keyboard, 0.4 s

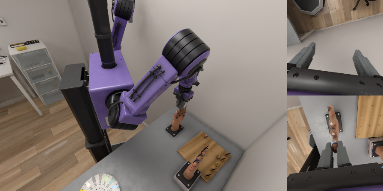R 220 561 548, 0 100 -1, 66 0 -75, 15. L -104 218 1080, 0 100 0, -28 0 96, 94. Base. Camera 816, 1 66 75, 100 -1 0

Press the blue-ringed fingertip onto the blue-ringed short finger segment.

R> d1 f15 x15
